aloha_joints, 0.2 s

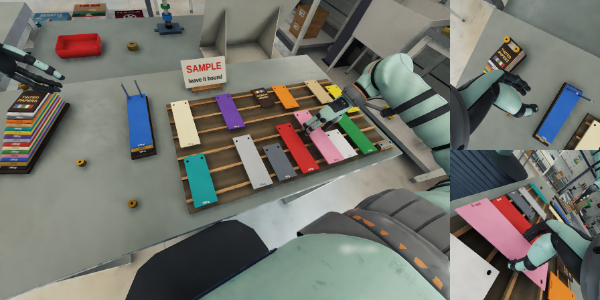R joints -20 75 37 105 154 -111 -43, 315 -462 40, 0 0 -100, 12 99 0, 53, tips 14 5 104, 18 70 105, 4 71 106. L joints 130 51 -127 69 -58 78 -112, 621 159 148, -18 -70 -69, -33 -62 71, 30, tips 13 -18 104, 20 -60 106, 5 -61 105. Torso joints 177. Base. Head -26 49. Camera 169 -36 426, 42 -28 -86, -42 -90 9
[2.263, 0.889, -2.225, 1.199, -1.006, 1.353, -1.952, 0.37, 0.013, -0.018, 0.104, 0.020, -0.060, 0.106, 0.005, -0.061, 0.105, -0.343, 1.315, 0.639, 1.837, 2.686, -1.939, -0.752, 0.66, 0.014, 0.005, 0.104, 0.018, 0.070, 0.105, 0.004, 0.071, 0.106, 0.177, 0.000, 0.000, 0.000, -0.449, 0.852]

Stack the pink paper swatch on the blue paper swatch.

[2.262, 0.888, -2.225, 1.197, -1.006, 1.353, -1.953, 0.37, 0.013, -0.017, 0.105, 0.020, -0.061, 0.106, 0.005, -0.061, 0.105, -0.358, 1.381, 0.694, 1.855, 2.751, -1.935, -0.695, 0.48, 0.015, 0.017, 0.104, 0.018, 0.063, 0.105, 0.004, 0.066, 0.105, 0.177, 0.000, 0.000, 0.000, -0.449, 0.851]
